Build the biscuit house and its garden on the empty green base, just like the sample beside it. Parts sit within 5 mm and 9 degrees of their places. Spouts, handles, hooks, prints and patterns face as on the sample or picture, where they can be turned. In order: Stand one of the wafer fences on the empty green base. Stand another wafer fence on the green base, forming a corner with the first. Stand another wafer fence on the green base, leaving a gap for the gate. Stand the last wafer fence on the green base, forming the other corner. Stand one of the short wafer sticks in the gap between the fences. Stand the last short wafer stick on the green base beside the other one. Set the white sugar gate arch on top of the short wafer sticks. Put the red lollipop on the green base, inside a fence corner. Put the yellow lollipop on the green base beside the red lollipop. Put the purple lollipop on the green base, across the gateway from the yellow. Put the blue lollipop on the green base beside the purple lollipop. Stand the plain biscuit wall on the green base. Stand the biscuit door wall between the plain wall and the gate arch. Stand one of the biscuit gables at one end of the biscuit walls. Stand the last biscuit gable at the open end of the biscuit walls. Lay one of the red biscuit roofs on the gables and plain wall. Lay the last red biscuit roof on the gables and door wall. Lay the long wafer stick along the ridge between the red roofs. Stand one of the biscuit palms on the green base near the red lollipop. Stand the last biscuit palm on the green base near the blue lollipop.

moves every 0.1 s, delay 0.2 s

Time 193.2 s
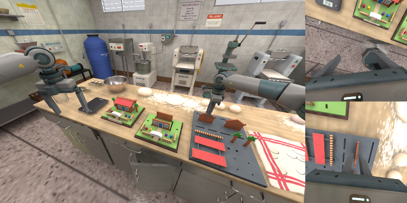C535 R602624384500600500538500593024e640550308 L400588349500600500600500508128e352539281

hold
R500499499500500500476
hold
hold
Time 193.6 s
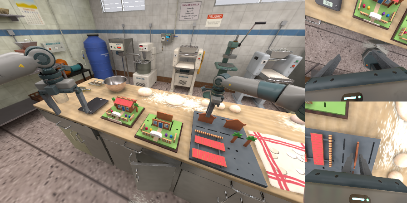C535 R602626384500600500538500593024e640551308 L400588349500600500600500508128e352539281

hold
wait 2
R500493499
R500487499
R499478499
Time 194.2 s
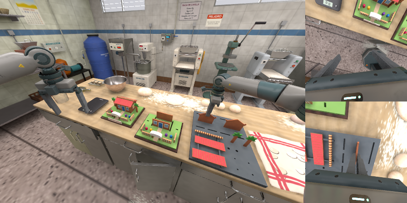C535 R602626384500600500538500593006e640551308 L400588349500600500600500508128e352539281

R497472498500502500500e496486503
R492467497500506500500
R486464496500510500500
R478468494500515499500
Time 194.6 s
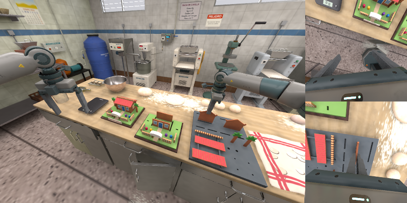C535 R601619384500600500539500592006e640548308 L400588349500600500600500508128e352539281

R472474493500519499500
R469483493500522500500
R468489493500523500500
R467494493500523501500
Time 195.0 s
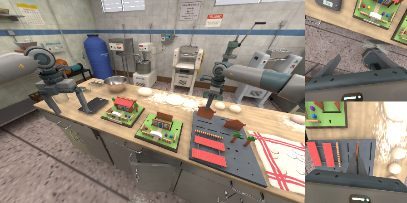C535 R594609383500600500555500584006e638543309 L400588349500600500600500508128e352539281

R466497492500523500500
R467499492500524501500
R467501492500524500500
R467502493500524500500e485495512
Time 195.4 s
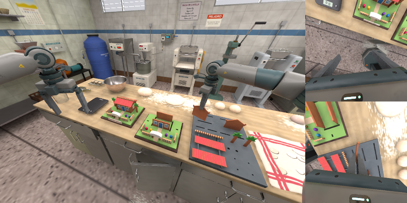C535 R583608381500600500576500566006e635541312 L400588349500600500600500508128e352539281

R467504492500523500500
R467504493500523501500
R467505492500524501500
R467506492500524500500
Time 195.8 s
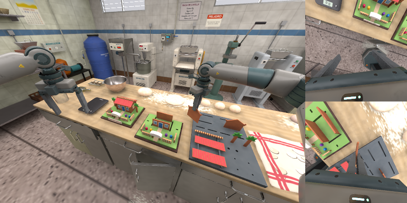C535 R572609379500600500591500542006e631540316 L400588349500600500600500508128e352539281

R468506492500524500500
R467506492500523500500
R467506493500523500500
R467507493500523500500
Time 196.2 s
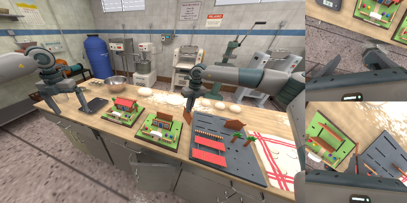C535 R560611376500600500599500515006e625539320 L400588349500600500600500508128e352539281

R467508493500524500500
R468509492500523501500
R469509493501522501500e478499513
R473509494501520501500
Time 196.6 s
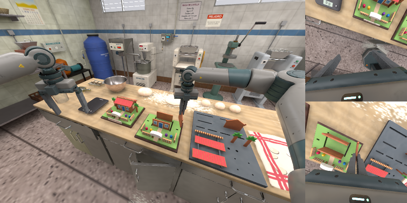C535 R551613375500600500600500491006e619539324 L400588349500600500600500508128e352539281

R477509495500516500500
R484510496500511500500
R490509497500507500500
R496506499
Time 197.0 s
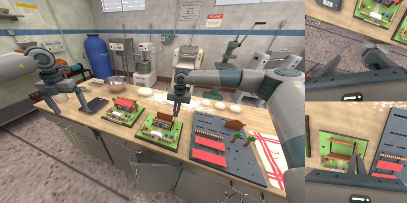C535 R540617373500600500594500466006e613539328 L400588349500600500600500508128e352539281

hold
hold
hold
hold
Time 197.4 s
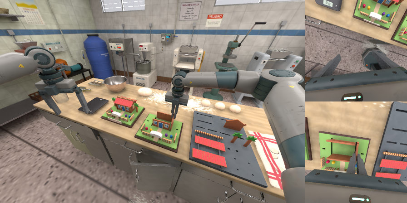C535 R538620373500600500592500462006e611540329 L400588349500600500600500508128e352539281

hold
hold
R502499499
hold
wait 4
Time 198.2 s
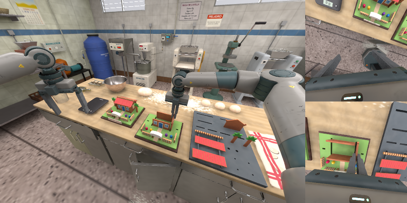C535 R538620373500600500592500462006e611540329 L400588349500600500600500508128e352539281

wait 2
R500500499
R498502500
R497503500
R497505500
R499505500
R500505499
R501505499
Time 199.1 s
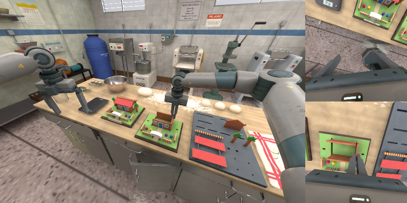C535 R537621373500600500592500462006e610541330 L400588349500600500600500508128e352539281

R501505498
R501506499
R501505499
R501505499
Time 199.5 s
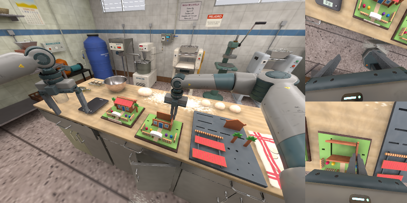C535 R537623373500600500592500462006e610542330 L400588349500600500600500508128e352539281

R500503499
hold
hold
hold
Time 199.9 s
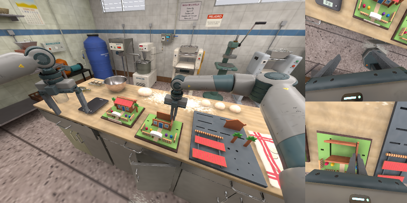C535 R537625373500600500592500462006e610543330 L400588349500600500600500508128e352539281

R501500499500500500511
hold
hold
hold
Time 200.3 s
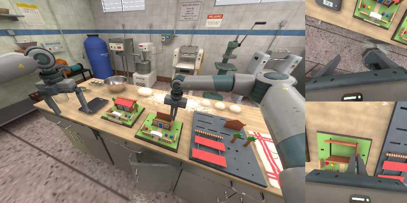C535 R537625373500600500592500462017e610543331 L400588349500600500600500508128e352539281

hold
hold
hold
R501493499
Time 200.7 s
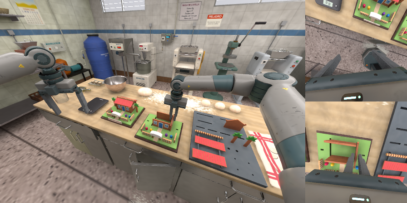C535 R537625373500600500592500462017e610543330 L400588349500600500600500508128e352539281

R501485499
R501475499
R502467499500499500500
R508458498500497500500
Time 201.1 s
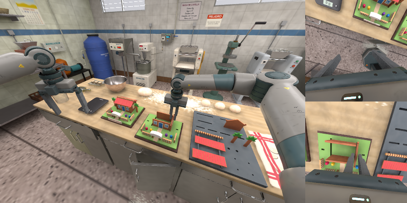C535 R537622373500600500592500462017e610542330 L400588349500600500600500508128e352539281

R517453498500493500500
R531453497500487500500
R544458497500482500500e528484480
R552468496500478500500e533491477
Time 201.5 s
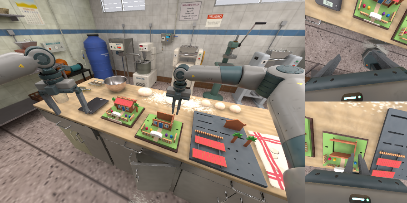C535 R540609373500600500594500466017e612537328 L400588349500600500600500508128e352539281

R556477496500477500507e534496476
R557486496499476500500
R557491496499476500500
R556496496500476500500
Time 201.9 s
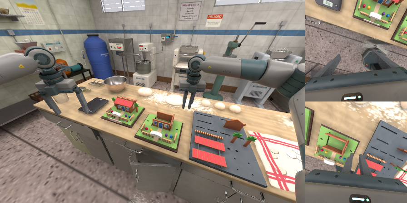C535 R557598372500600501600500491024e623533320 L400588349500600500600500508128e352539281

R556499496500476499500
R556502496500476499500
R557503496500476499500
R557505496500476500500e525510475
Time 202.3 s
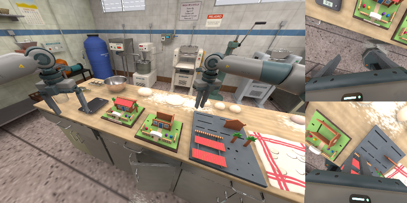C535 R576597371500600500598500519024e635535311 L400588349500600500600500508128e352539281

R556507496500476500500e523509475
R556508496500476500500
R556510496500476499500
R556512496500476499500
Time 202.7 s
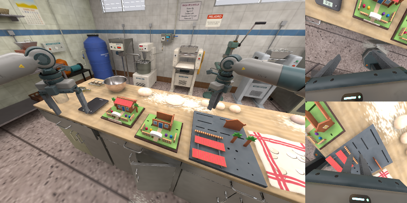C535 R595599370499600500589501546024e644539302 L400588349500600500600500508128e352539281

R556513496500476499500
R556515496500476500500
R556517496500475500500
R555519496500476500500e511508483
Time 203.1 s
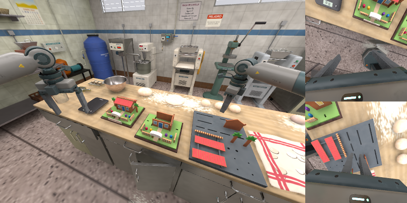C535 R614603369500600500572500569024e651543294 L400588349500600500600500508128e352539281

R553520497501477499500
R546520497501480499500
R538520497501483499500
R526517497500488500500
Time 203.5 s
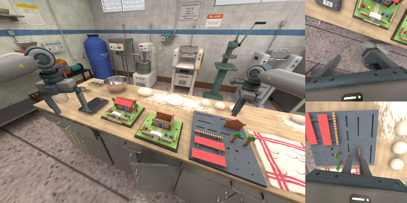C535 R633610368500600500551501586024e655546287 L400588349500600500600500508128e352539281

R516514498500493500500
R507508499
hold
hold
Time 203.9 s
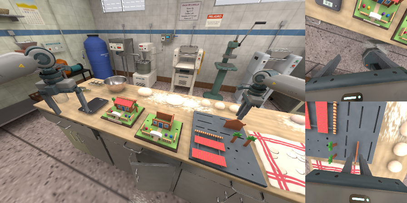C535 R642616368499600500539501592024e657549284 L400588349500600500600500508128e352539281

hold
hold
hold
R498498499
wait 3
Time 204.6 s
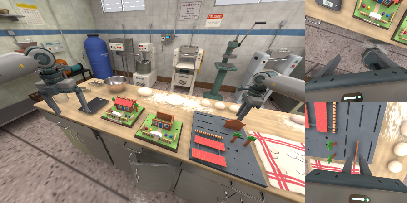C535 R642617368500600500538500592024e657550284 L400588349500600500600500508128e352539281

R499498498
hold
hold
hold
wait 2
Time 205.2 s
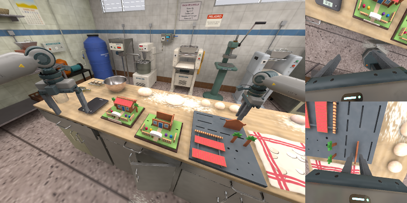C535 R642617368500600500538500592024e657549283 L400588349500600500600500508128e352539281

R500505499
R501511500
R501518500
R501522500
R500520499
R500515498
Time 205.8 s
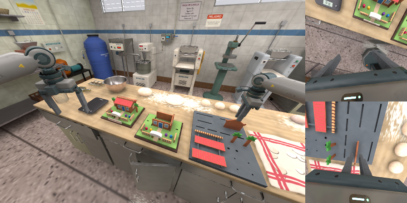C535 R642620368500600500538500592024e657550284 L400588349500600500600500508128e352539281

R499508498
hold
R499500499
R500499499500500500476
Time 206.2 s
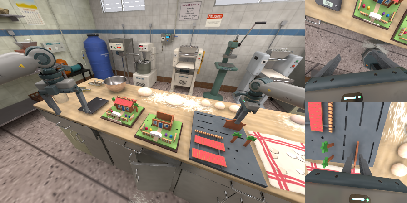C535 R642626368500600500538500592024e657552284 L400588349500600500600500508128e352539281

hold
hold
R499498499
hold
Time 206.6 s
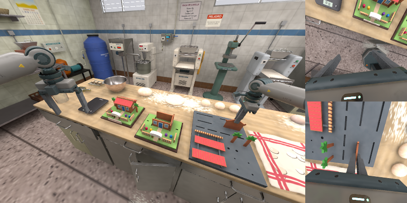C535 R642626368500600500538501592006e657552284 L400588349500600500600500508128e352539281

hold
R499493499
R499487499
R499478499
R496470499500499500500
R488462500500496500500
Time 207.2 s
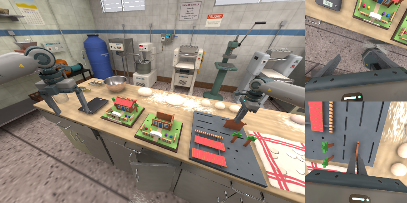C535 R642624368500600500538501592006e657552284 L400588349500600500600500508128e352539281

R477458502500493499500
R461460504500488499500e489483518
R448466506500484500500e486483522
R439474507500481500500
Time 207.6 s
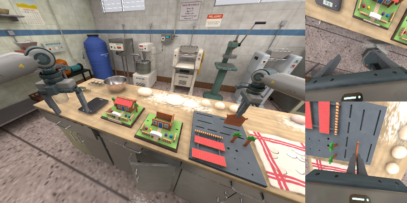C535 R638612369500600500534500594006e656549285 L400588349500600500600500508128e351539281

R435479508500480500500
R432481509500479500500
R432482508500479501500
R432483508500479501500e472486534
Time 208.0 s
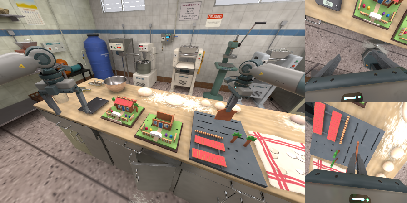C535 R618603372501600500512500599006e652544292 L400588349500600500600500508128e352539281

R432483508500479501500
R432483508500479500500
R432483508500479500500
R433483508500479500500
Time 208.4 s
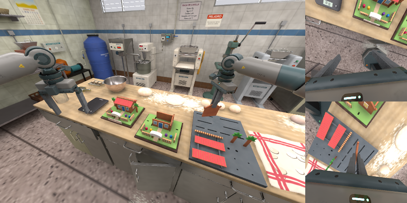C535 R595598375500600500487500599006e643540303 L400588349500600500600500508128e352539281

R433483508500479501500
R433482508500479501500e455487534
R433483508500479501500e453487532
R433482508500479500500e449486531
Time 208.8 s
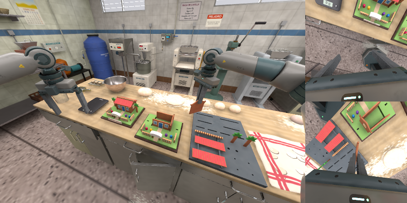C535 R575593378500600500466500594006e631536315 L400588349500600500600500508128e352539281

R433483508500480500500e446488530
R432482508501480500500e444489528
R433483508501479501500e444491525
R433483508501479501500e441491523
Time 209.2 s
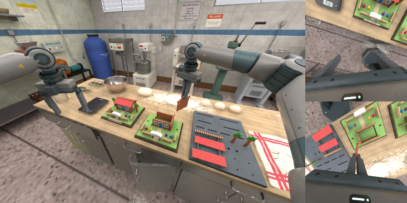C535 R549587382500600499442501581006e615531325 L400588349500600500600500508128e352539281

R434483508500479501500
R436483508500480500500
R439485507500481500500
R447492506501483500500
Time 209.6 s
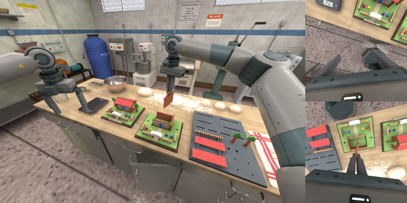C535 R526581385500600499423501564006e596527333 L400588349500600500600500508128e352539281

R456500504501485501500
R467517503501488501500
R476534501501490501500
R485551499500492500500
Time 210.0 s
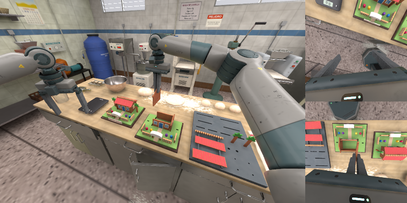C535 R508579387500600499412501548006e578526337 L401588349500600500600500508128e353539281

R492561498500494500500
R499565497
R503563496500498501500e507534505
R505555496
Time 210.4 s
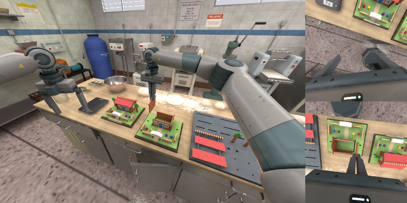C535 R503594388501600499408501540006e573534340 L401588349500600500600500508128e352539281

R506545496
R505533496
R504523497
R503512498
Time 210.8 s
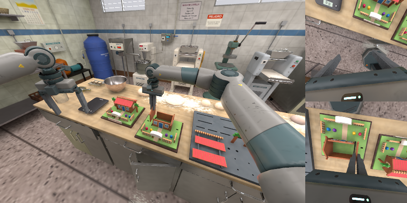C535 R504614387500600499408500539006e576544341 L401588349500600500600500508128e352539281

hold
hold
hold
hold
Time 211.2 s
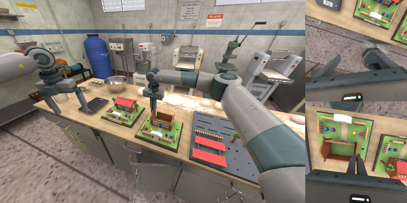C535 R504620386500600499408500539006e577548341 L400588349500600500600500508128e352539281

hold
R502499499
R503499499
hold
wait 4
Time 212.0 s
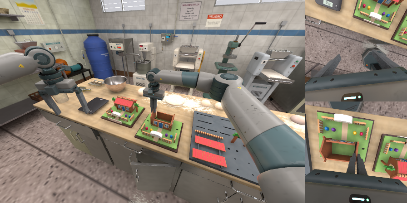C535 R505620387500600499408500539006e577548341 L400588349500600500600500508128e352539281

hold
R502500498
R504501497501499500500
R505503497
R505504497
R503504498
R502505499
R501505499
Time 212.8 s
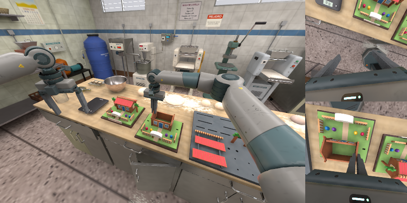C535 R506621386500600500407500538006e579548341 L400588349500600500600500508128e352539281

R501505499
R501505499
R501505499
R501505499
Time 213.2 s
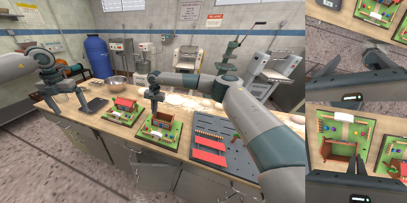C535 R506623386500600500407500538006e579550341 L400588349500600500600500508128e352539281

hold
hold
hold
R501500499500500500511
